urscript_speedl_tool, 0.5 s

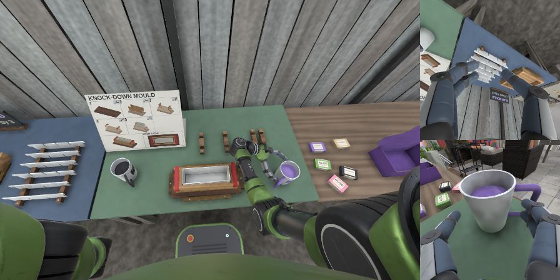R 344 810 325, 74 34 -57, -61 0 -79, 107, tips 0 -63 146, 12 62 147, -12 62 147. L -671 546 17, -20 93 32, -85 0 -53, 39, tips 0 29 145, 12 -28 147, -12 -27 147. Base. Camera 1704, 0 86 52, 100 0 0

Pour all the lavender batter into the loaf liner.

speedl(in_tool([0.001, 0.000, 0.043, 0.00, 0.00, 0.00]), a=5) # right
rq_move(66) # right
set_thumb([0.000, 0.012, 0.000]) # right
set_index([0.000, -0.011, 0.000]) # right
set_middle([0.000, -0.011, 0.000]) # right
speedl(in_tool([0.000, 0.000, 0.000, 0.00, 0.00, 0.00]), a=5) # left
rq_move(174) # left
set_thumb([0.000, 0.000, 0.000]) # left
set_index([0.000, 0.000, 0.000]) # left
set_middle([0.000, 0.000, 0.000]) # left
set_base([0.000, 0.000, 0.000])
